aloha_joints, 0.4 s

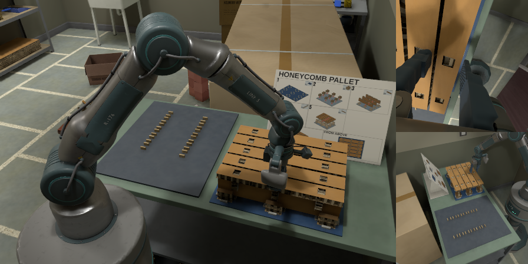R joints 68 35 99 2 45 -150, 252 -521 136, 3 0 -100, -99 15 -3, 61. Torso joints 186. Base. Camera -500 -481 872, 79 20 -58, 22 -98 -5
[1.180, 0.613, 1.736, 0.037, 0.780, -2.622, 0.68, 0.186, 0.000, 0.000, 0.000]

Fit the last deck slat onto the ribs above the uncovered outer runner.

[1.121, 0.574, 1.719, 0.013, 0.845, -2.545, 0.68, 0.186, 0.000, 0.000, 0.000]
